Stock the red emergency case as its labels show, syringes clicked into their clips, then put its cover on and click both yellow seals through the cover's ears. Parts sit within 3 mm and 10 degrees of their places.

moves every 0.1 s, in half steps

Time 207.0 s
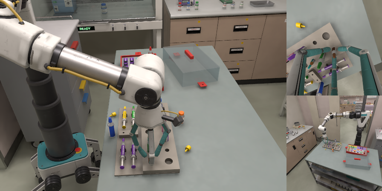C535 R502647379500600500415500447027t500480699i517509699m483510699e418540379

hold
Rt500503500i496498500m504498500
Rt500503500i496498500m504498500
Rt500503500m504498500
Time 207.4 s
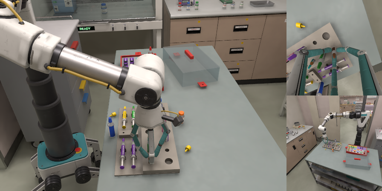C535 R502647379500600500415500447016t500485699i512507699m488507699e418540379

Rt500503500i496498500m504497500
Rt500499500i500501500m500499500
Rt500503499i494497498m505497498
Rt500508497i489494495m511494495
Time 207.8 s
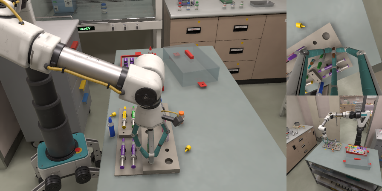C535 R502647379500600500415500447014t500485699i511506699m489506700e418540379

R497494502t500512496i485491494m516491493
R497476502
R500452503m514492494
R500420503
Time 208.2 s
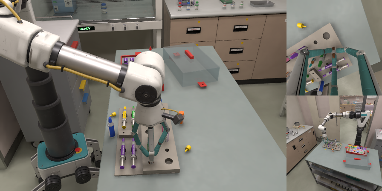C535 R502644379500600500415500447011t500487698i510506699m491505699e417539379

R498396504
R496380511500502500500
R494380525e483494495
R494408561500506500500e493502498
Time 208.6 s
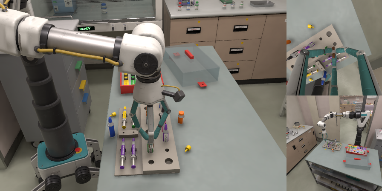C535 R502625381500600500415500447011t500487698i510506699m491505699e413536378

R493442595500510500500
R494474622500512503500
R494490632500512503500
R492496636501512502500
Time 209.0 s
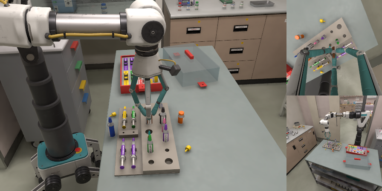C535 R501618398500600499412500453011t500487698i510506699m491505699e414537378

R491498634500514500500
R490496633502514499500
R491498634500514500500
R491498634501512502500
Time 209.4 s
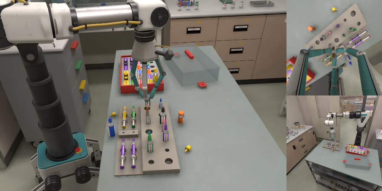C535 R500618418500600499409500459011t500487698i510506699m491505699e421539380

R491498634501512502500m513491494
R491498634503512500500
R490496633503514500500
R491496634500514500500e574518539
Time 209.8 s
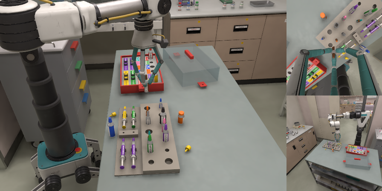C535 R500618441500600500406500466011t500487698i509506699m491505699e433543385

R491496634500514500500e579514550
R491496634500512500500e579518555
R490498633500512500500e578516558
R490498633501514502500e579518565
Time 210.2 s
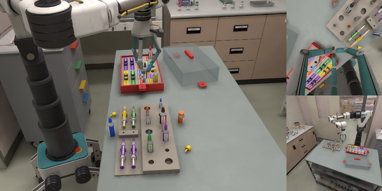C535 R498618467500600500403499474011t500487698i509506699m490505699e448546395

R492498633500514500500e578518571
R492496633502514499500
R490500633502512499500
R489514625502512499500
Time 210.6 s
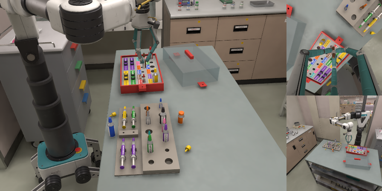C535 R498618490500600500402500483011t500487698i509506699m490505699e462549409

R491534611500510500500
R493564579500508500500
R495584545
R495586517
